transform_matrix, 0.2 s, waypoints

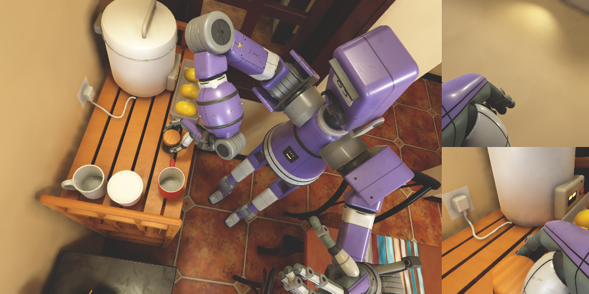R 380 -261 57, 62 -22 -75, -34 -94 0, 52, tips 15 15 124, 21 80 125, 4 83 125, -13 80 122. L 402 145 442, 15 -98 11, -88 -18 -43, 96, tips 15 12 123, 21 -106 124, 4 -106 125, -13 -107 122. Camera 609 23 870, -39 -20 -90, -78 59 21
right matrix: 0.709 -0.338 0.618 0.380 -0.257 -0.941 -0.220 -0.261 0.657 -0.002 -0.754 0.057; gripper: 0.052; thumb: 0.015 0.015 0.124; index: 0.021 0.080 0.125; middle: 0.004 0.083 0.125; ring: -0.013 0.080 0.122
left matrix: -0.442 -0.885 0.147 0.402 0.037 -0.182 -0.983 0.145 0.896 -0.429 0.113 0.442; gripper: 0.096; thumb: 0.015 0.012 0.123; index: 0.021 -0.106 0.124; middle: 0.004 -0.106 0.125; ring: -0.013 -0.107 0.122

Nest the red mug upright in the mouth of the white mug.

right matrix: 0.709 -0.340 0.618 0.381 -0.257 -0.941 -0.222 -0.262 0.657 -0.001 -0.754 0.055; gripper: 0.037; thumb: 0.015 0.021 0.124; index: 0.021 0.076 0.125; middle: 0.004 0.081 0.125; ring: -0.012 0.078 0.121
